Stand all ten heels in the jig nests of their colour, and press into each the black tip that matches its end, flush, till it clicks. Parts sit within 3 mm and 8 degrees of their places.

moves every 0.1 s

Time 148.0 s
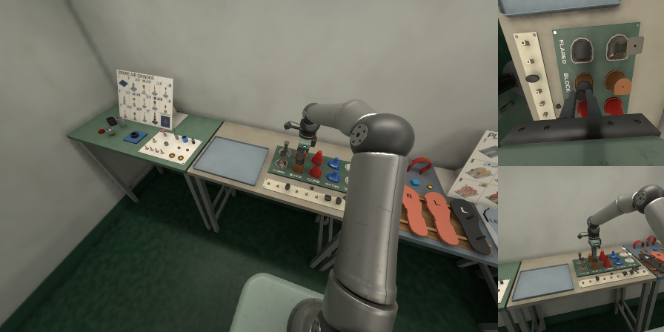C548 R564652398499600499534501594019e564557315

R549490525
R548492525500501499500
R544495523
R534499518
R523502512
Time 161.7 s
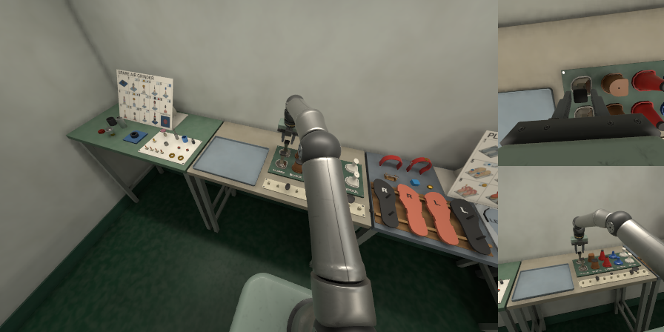C548 R551654426505599515593501464037e543578329

hold
hold
R500490493499500500500
R499481483498500500500
R497482465497500501500
R495491450496500501500
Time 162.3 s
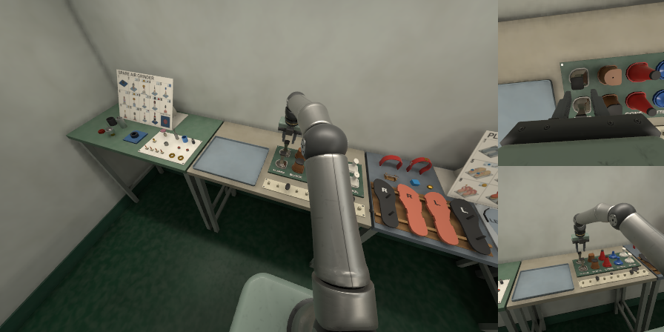C548 R550649418504599512593501464037e543567324

R495500441496500501500e493452467
R494508440496499501500e494460469
R494515441495499501500e497468472
R495517441495500502500e499474476
R495519443495500502500
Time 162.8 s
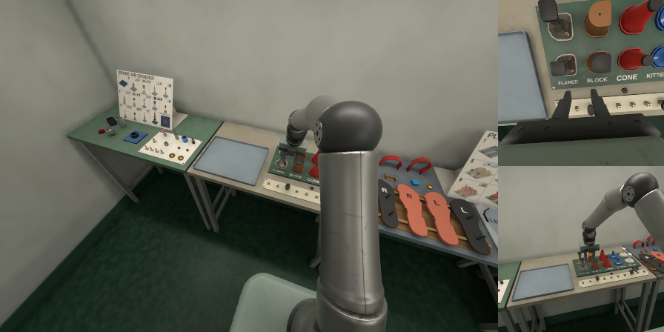C548 R547653386502600505594500465037e540545307

R495519448496500501500
R496518460496500501500
R497514473
R499508487
R499502496499500500500
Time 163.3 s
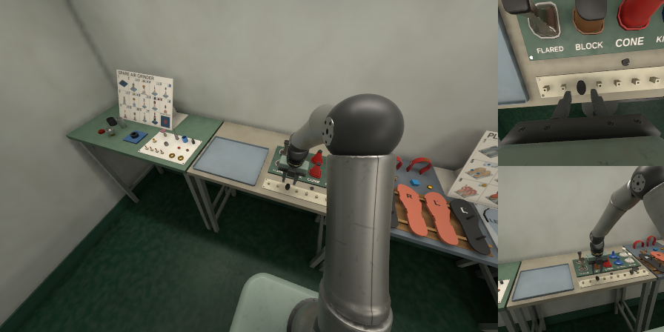C548 R545661367500600501594500465037e540540301

hold
hold
R501508500
R501515501
R501516501
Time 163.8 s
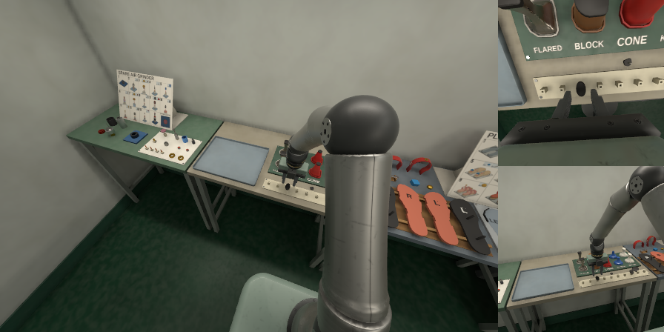C548 R545665367500600500594500465037e540542303

R501513500
R500511500
R500510500
R500506500
R500502500500500500463
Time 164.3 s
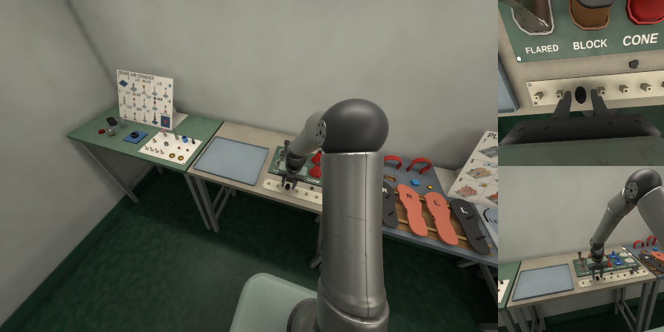C548 R545671367500600500594500465037e540545306

hold
hold
hold
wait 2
R500495500
R500490500
